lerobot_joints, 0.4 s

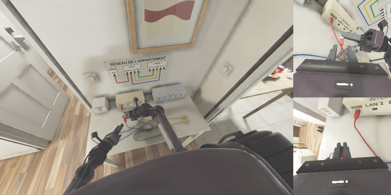R joints 1 -6 -3 91 -56 -47 50, 499 24 98, 37 65 -66, 29 -76 -59, 7. L joints -24 31 -26 113 -4 -7 62, 426 65 109, 75 -55 -36, -19 -71 68, 30. Torso joints 854. Base. Head -18 51. Camera 125 -22 739, 60 -20 -78, -31 -95 0
{"right_j1.pos": 1.2, "right_j2.pos": -5.7, "right_j3.pos": -3.2, "right_j4.pos": 90.9, "right_j5.pos": -56.2, "right_j6.pos": -47.1, "right_j7.pos": 49.6, "right_grip.pos": 6, "left_j1.pos": -23.6, "left_j2.pos": 31.5, "left_j3.pos": -26.2, "left_j4.pos": 112.5, "left_j5.pos": -4.2, "left_j6.pos": -7.4, "left_j7.pos": 61.7, "left_grip.pos": 28, "t1.pos": 853.9, "forward.pos": 0.0, "left.pos": 0.0, "turn_left.pos": 0.0, "pan.pos": -18.1, "tilt.pos": 51.0}

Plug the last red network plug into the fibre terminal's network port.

{"right_j1.pos": 0.2, "right_j2.pos": -6.4, "right_j3.pos": -0.4, "right_j4.pos": 91.1, "right_j5.pos": -58.9, "right_j6.pos": -44.3, "right_j7.pos": 51.7, "right_grip.pos": 0, "left_j1.pos": -21.7, "left_j2.pos": 29.6, "left_j3.pos": -27.5, "left_j4.pos": 109.9, "left_j5.pos": -4.3, "left_j6.pos": -5.9, "left_j7.pos": 60.7, "left_grip.pos": 28, "t1.pos": 854.0, "forward.pos": 0.0, "left.pos": 0.0, "turn_left.pos": 0.0, "pan.pos": -18.1, "tilt.pos": 51.0}
